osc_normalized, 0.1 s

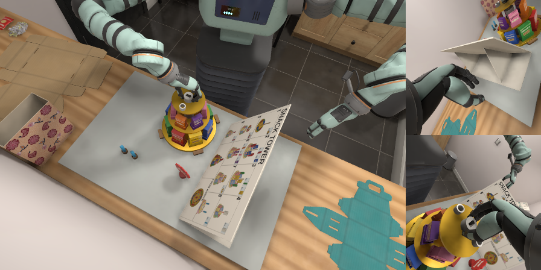R 420 -114 222, 2 1 -100, -8 100 1, 23, tips 13 21 104, 21 57 105, 6 56 106. L 460 289 240, 0 0 -100, -71 71 0, 25, tips 12 -21 104, 20 -58 105, 5 -58 105. Base. Camera 831 -9 825, -43 -5 -90, -20 98 4

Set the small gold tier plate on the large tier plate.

[0.000, 0.000, -0.031, 0.000, 0.000, 0.000, 0.80, 0.000, 0.000, 0.000, 0.000, 0.000, 0.000, 0.000, 0.000, 0.000, 0.000, 0.000, 0.000, 0.000, 0.000, 0.000, 0.38, 0.000, 0.000, 0.000, 0.000, 0.000, 0.000, 0.000, 0.000, 0.000, 0.000, 0.000, 0.000]
